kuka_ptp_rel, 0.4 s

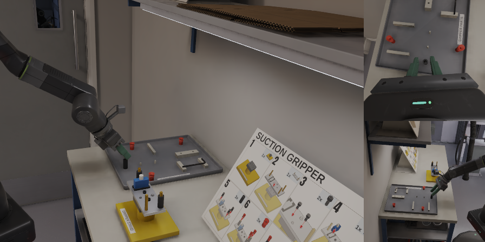R joints 25 14 107 20 26 149, 458 -220 64, 57 -10 -81, -17 -98 0, 30. Torso joints 333. Base. Camera -212 -1095 644, 68 63 -38, 69 -72 6

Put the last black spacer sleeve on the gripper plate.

PTP_REL {A1 0.72, A2 2.70, A3 1.09, A4 4.10, A5 -3.27, A6 -4.91}
